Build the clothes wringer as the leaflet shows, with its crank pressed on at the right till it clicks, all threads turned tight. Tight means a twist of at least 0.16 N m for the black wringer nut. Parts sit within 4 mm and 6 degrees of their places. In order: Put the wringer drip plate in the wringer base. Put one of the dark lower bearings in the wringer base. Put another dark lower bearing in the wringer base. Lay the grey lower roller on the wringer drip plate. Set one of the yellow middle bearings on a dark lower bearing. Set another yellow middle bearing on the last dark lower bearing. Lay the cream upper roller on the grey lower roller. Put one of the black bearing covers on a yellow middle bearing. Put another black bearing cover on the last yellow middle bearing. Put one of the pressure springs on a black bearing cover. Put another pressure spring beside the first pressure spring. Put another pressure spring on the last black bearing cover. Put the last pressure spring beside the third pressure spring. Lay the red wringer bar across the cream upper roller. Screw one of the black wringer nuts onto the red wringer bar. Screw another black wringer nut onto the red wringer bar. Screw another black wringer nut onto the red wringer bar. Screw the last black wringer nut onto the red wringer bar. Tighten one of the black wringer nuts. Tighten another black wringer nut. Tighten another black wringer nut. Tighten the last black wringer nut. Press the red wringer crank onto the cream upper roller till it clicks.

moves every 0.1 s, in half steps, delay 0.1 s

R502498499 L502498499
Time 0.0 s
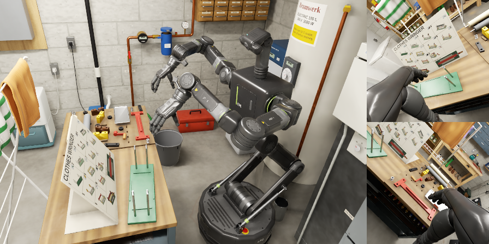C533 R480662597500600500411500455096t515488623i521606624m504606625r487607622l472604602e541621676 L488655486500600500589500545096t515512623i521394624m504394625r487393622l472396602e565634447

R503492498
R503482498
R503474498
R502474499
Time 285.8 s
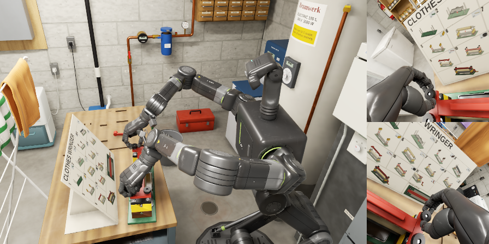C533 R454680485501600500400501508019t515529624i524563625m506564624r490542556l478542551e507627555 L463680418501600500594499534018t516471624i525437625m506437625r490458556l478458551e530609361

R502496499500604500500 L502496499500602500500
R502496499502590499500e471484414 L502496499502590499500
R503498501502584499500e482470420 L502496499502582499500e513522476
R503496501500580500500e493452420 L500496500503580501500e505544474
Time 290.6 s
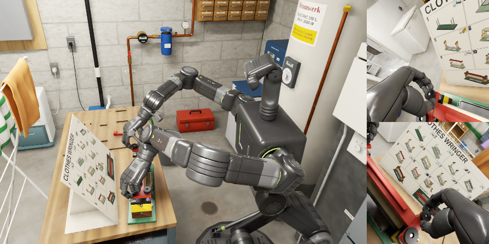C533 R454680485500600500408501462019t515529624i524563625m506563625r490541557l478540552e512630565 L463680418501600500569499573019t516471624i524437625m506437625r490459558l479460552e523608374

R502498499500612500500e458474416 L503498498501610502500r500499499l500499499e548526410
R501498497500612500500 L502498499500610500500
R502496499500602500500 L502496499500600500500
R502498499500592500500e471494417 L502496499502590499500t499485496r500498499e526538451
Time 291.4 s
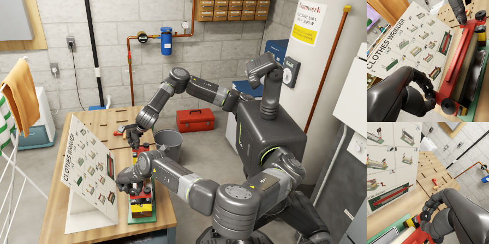C533 R454680485500600500446500584019t515529624i524563625m506563625r490542556l478541551e501621534 L463680418500600499584499445019t516471624i524437625m506437625r490457556l478459551e536618349

R502496499500584500500t500510497i499495498m500496498r500501500e501474422 L502498499501584497500t499490498i499505499m500504499e469616500
R502496499500594500500t500502500i500499500m500499500r500501500 L500498500499596498500t500498500i500501500m500501500e455600530
R503496501498596501500t500499500i500501500m500501500r500499500 L503498501502598499500t500501500i500499500m500499500
R503498501500564500500t500498500i500501500m500501500r500499500 L504498502502566499500t500502500i500499500m500498500
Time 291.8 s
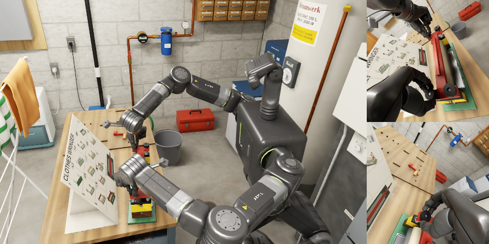C533 R454680485500600500505500600020t514529624i524564626m506564625r490543556l478541551e500616519 L462680418500600499538499407020t516471624i524436626m506436625r490457556l478459551e531639349

R503498501500518500500t500498500i500501500m500501500 L504498502502520499500t500503499i500499499m500498499
R505496501500462500500t501497500i500502500m500502500 L505496501499464498500t500503500i500498500m500497500
R505494501498420501500i499503500m500503500e513464541 L504494500497420499500t500503500i500497500m500497500
R503492501498402501500i499503500 L503492501498402501500t500501500
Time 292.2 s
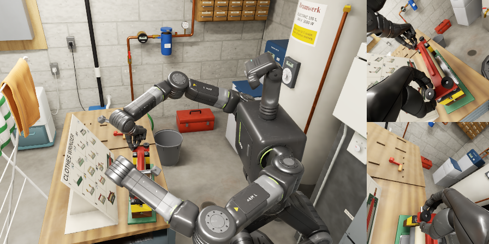C533 R454680485500600500514500599026t515526624i524567626m506567626r490542556l478541551e500615519 L463680418501600499528499404026t516475624i525433625m506433625r490457556l478459551e530641349

R501494502500406500500t500499500 L502494503501406502500
R499498503500408500500r500499502l500500501e518476560 L500498504503408501500
R499500503500410500500r500498503l500499504 L500498504502410499500i500499500m500499500r500501502l500501501
R502498503500412500500r500499506l500499503 L502498503500410500500i499499500r500503503l501503503e492460514
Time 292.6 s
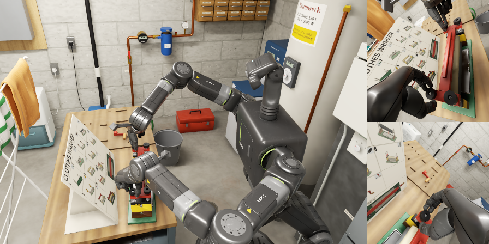C533 R454679485500600500456500590030t515525624i523569626m506569626r490541557l478541552e503611528 L463679418500600500577500436028t516475624i525432626m506432625r490457556l478459551e535636346

R502496503500410500500m501500500l501498505 L502496503500408500500t500501500r500501505l501502505
R502498503500402500500r500500503e526504585 L501496502500400500500r500501503l500501503
R501500502498392501500i501500500r500500502l501499504 L499498503500390500500r500499505l500500502
R501498502497390499500r500500502l500500502e534524594 L499498503498388501500r500501505l500500502e445472576
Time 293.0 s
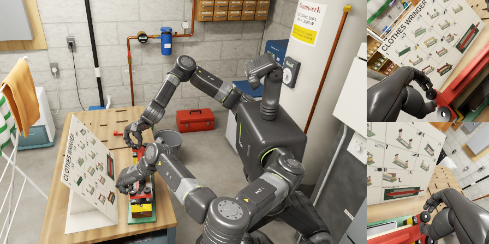C533 R454679485500600501410500543030t515524624i523569626m506569626r490540562l478539557e508610544 L463679418501600500600499497030t516476624i524431626m506431625r490459560l479461555e531629351

R502500503499394498500r500500502l500500502 L501498502498392501500r500501505
R502498503500400500500r500500502 L503496501500398500500
R503500501498408501500r500500502 L503500501501406497500l501500502e459482579
R502496499498416501500e509524527 L503500501501414497500e472456580
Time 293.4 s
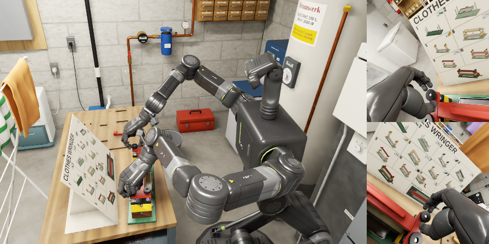C533 R454679485501600501405501469030t515524624i524569626m507569626r490540565l478539559e514616561 L463679418499600501574500567030t515476624i524431626m506431625r490460566l478461557e521626365

R500498500498420501500e501538521 L504498500499418498500e481444584
R500500500500420500500e488570514 L503500498499418498500l500500501e487448583
R502504499500418500500e477594505 L502502499500418500500e486472574
R502500499500414500500t500504500i500494500m500496500e471596487 L500498500500416500500t500497501i500505500m500504500
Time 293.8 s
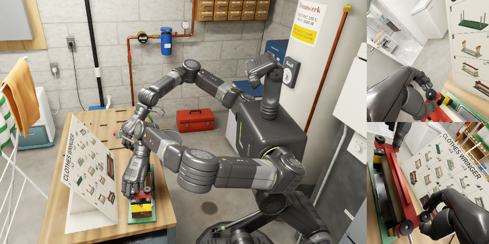C533 R454679485500600501437500422030t515524624i524569626m507569626r490540566l478539560e515625567 L463680418500600500524500597030t515476624i524431626m506431625r490460566l479461559e516616382

R502500499500404500500t500505500i500493500m500494500e460594461 L502502499500406500500t500496501i500506500m500505500e480514564
R502500499500400500500t500505500i500493500 L502500496500402500500i500506500
R503498498498430501500t500505500i500498499m500494500 L503496498500432500500t499494500i500504500m500505500e489514540
R503496498498468501500t500502499i499496499m500498499 L504498500500470500500t499497500i500501500m500501500
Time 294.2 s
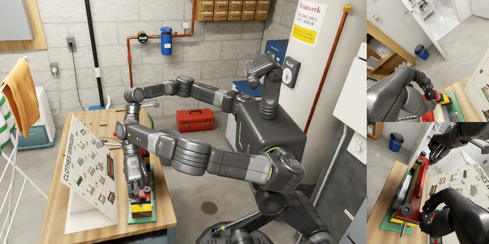C533 R454680485501600500498500400022t515528625i524564626m507565626r490540566l478539560e507642560 L462680418500600500460500592023t516473625i524435626m506434625r490460566l479461559e513617394

Rt500510497i499493498m500496498r500500498l501500498 Lt500493498i499504499m500503499r500500499
Rt500516495i498490497m499494496r500500497 Lt501487496i499507498m500506497r500500497l500499498
Rt501518495i498490497m499492497l501500497 Lt502482494i498510497m500509496l501500497
R502496499503520501500r500500497l501500497 L503498498500520500500r500500497l501500497
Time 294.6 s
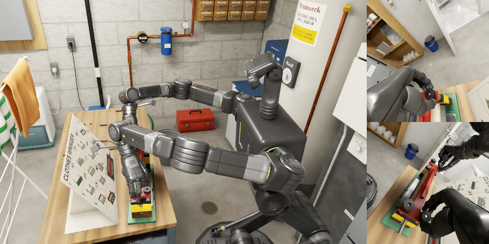C533 R454680485500600499512499401020t515529624i524563626m506563625r490540564l479539558e506643558 L463680418500600500448500585020t516471625i524436626m506435626r490460565l479461559e512618397

R502496499503558501500r500500497 L503498498500560500500t501483495i498511497m500509497r500500497l501499498
R502496499501590502500t502517495r500500497l500500498e534478552 L503498498500590500500r500500497l501500498
R502496499499596503500r500500497l500500498 L503498498500596500500r500500497l500500498
R502496499500594500500 L503498498502594499500e526470447
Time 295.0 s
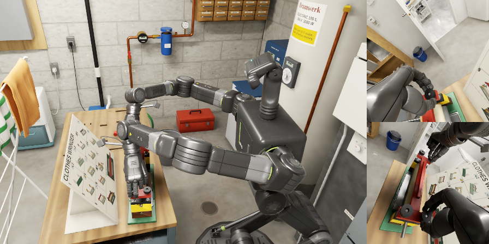C533 R454680485500600501477501403019t514529624i524563626m506563625r490540561l479539555e510641564 L463680418500600500481500598019t517471625i524437626m506436625r490460561l479460555e514614392

R502496499500590500500i499490497r500501497l500501498 L502498499502590499500t499482495r500500497l500500498
R502496499500592500500e502460496 L503498498500592500500
R502496499500592500500 L503498498500592500500e533488431
R502496499500596500500r499501499l500501499 L503498498500596500500t499482494r499499499l500499499
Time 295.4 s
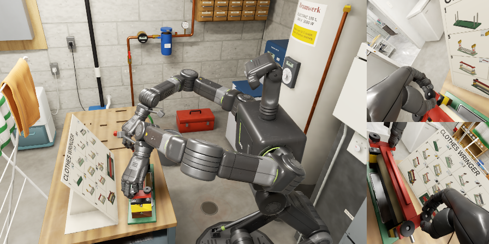C533 R454680485501600500423501437019t514529624i525563626m506563625r491541558l479540553e513634568 L463680418500600500544500590019t517471625i524437626m506436625r491460558l479461553e520609380

R502496499501604502500 L502498496502604499500e542504416
R502498499501612502500 L502498496503610501500
R501496497500612500500t503517495i497490497r500501499l500501499e457476414 L502498496501610502500r500499499l500499499
R502496499500610500500 L503498498501608502500
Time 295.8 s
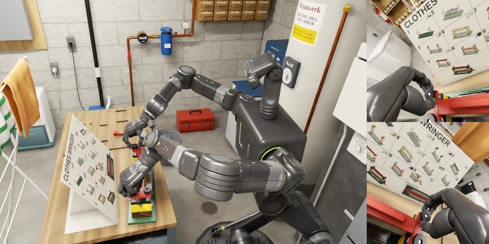C533 R454680485500600500400500504018t514529624i525562626m506563625r490541557l478541552e508628558 L463680418501600500593499537019t516471625i524437626m506436625r490460557l479460552e528610364

R502496499500600500500 L502498499500598500500e535534441
R502496499502588499500e474484420 L501498497500588500500r500498499l500499499
R503496501502582499500e486460419 L502498499501582502500e513520478
R503496501500578500500e496446420 L501498497503578501500e505550474
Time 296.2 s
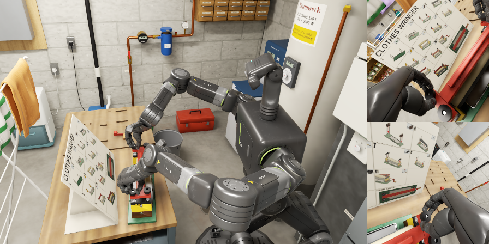C533 R454680485500600500427500568019t514529624i524562626m506563625r490542556l478542551e501625541 L463680418501600499595499468019t516470624i524437626m506436625r490459556l478459551e535616351

R503496501500578500500e500448420 L499496498503578501500e486582478
R503496501500580500500e502462419 L499498498502580499500e479602489
R502496499500586500500t502509498i499495499m500496499e496488428 L500498500500586500500t499491498i499505499m500505499e467600508
R503496501498596501500t499500500i500499500m500499500 L502498499500596500500t500499500i500501500m500499500e453596534
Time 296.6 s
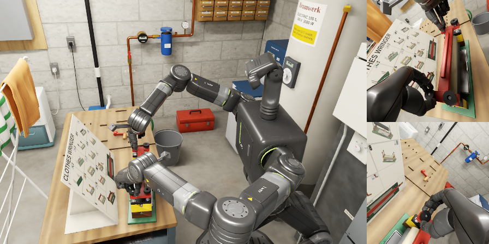C533 R454680485500600500475500597019t514529624i524563626m506563625r490542556l478542551e501615525 L463680418500600500563499423019t516471624i524437626m507436625r490457556l478458551e534630347

R503496501500590500500t500499500i500501500m500501500 L502498499502592499500t500501500i500499500
R503498501499556498500t500498500i500501500m500501500 L502498499502558499500t500501500i500499500m500498500
R503498501500508500500t501498499i500502499m500502499 L503496501500510500500t499502500i500498500m500498500
R504496502500452500500t500497500i499502499m500502499 L503496501497454499500t499502500i500498500m500497500
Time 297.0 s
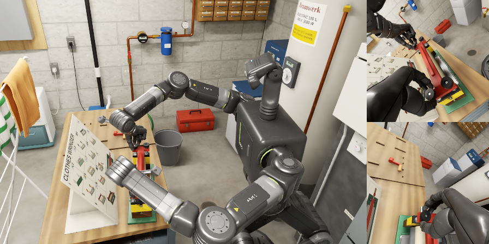C533 R453680485500600500532500595023t514528624i524565626m506566626r490542556l478542551e499619515 L463680418500600500511500401023t517473625i524435627m507434626r490457556l478458551e527643353

R505492501500414500500t500496500i499506499m500504499r500500503l501498502e513464541 L503494501497414499500t499505500i499494499m500496500r500501504l500502503
R504492502500402500500t500498501r500499504l501498503e517462555 L503494501500402500500t499503500i499496499l500501503
R501496502500406500500t501499500i500503500r500497505l500498506e518470560 L502494503501406502500i500498499r500503504l501502506
R499500503500410500500r500499505l500499505 L502496503501410502500r500501505l501500504
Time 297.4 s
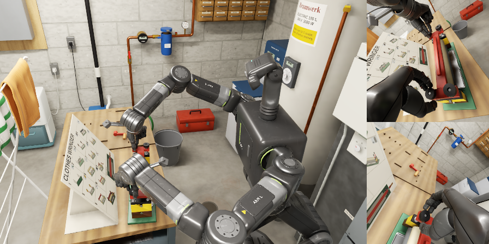C533 R454679485500600500484500599030t514524624i523570625m506569625r490542559l479540553e501613523 L463679418500600499555499417031t516476625i523430626m507430626r490458559l478459553e533639347

R499500503498410501500i500499500m501500500r500500504 L500498504501408502500t500499500m500501500r500501505l500500503e502464503
R501500502498410501500r500501503 L501498502502408499500r500500504l500500502
R501496502500408500500r500500502l500500502e525494579 L501496502502406499500e476466529
R502496503500398500500r500500502 L501496502500398500500r500500502
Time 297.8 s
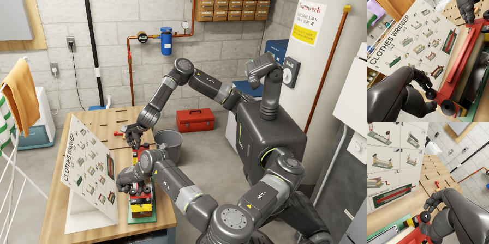C533 R454679485500600500428500570031t515524624i524570625m506570625r490541564l478539558e505611537 L463679418501600500594499466031t515476625i524430625m507431626r490460564l478460557e534633347

R504498502499390498500e535512596 L500498504498390501500l500500501
R504500502499392498500 L500498504500390500500
R501498502498396501500l501500500 L501498502500392500500e445482583
R501498502498400501500 L502498499499398498500l501501501
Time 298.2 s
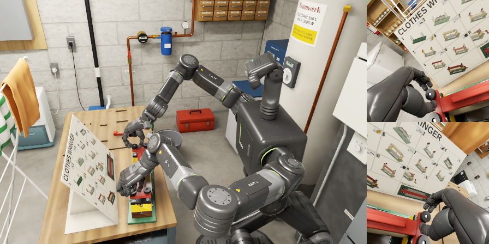C533 R454679485501600501400501502031t515524624i524570625m507570625r490541566l478539560e511613555 L463679418500600501592500538030t515476625i524430625m507431626r490460566l478460559e525627358

R501496502498410501500 L503498501499408498500e460476581
R500498500500416500500e507524524 L503500501499414498500e473456582
R502498499500420500500e499538517 L503498498499418498500e481444584
R502500499498420501500e487570513 L503498498500418500500e486450584
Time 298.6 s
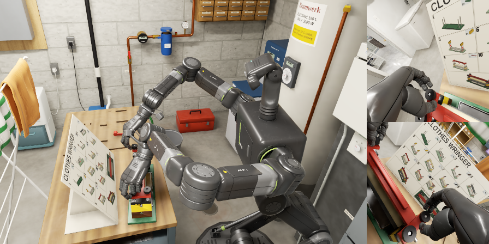C533 R454679485500600501425501434031t515524624i524570625m507570625r490541566l479539559e515621566 L463679418500600500542500591030t515476625i524430625m507431626r490460566l479461560e516619378

R503504501500420500500e478594502 L502502499500420500500e486476574
R500502500500414500500t500504500i500496500m500495500e467598480 L500502500500414500500t500493499i500505500m500506499e481502565
R501500497500402500500e459592455 L502500499500404500500e481514565
R502500499500402500500t500504500i500496500m500495500 L503500498500404500500i500505500m500506500
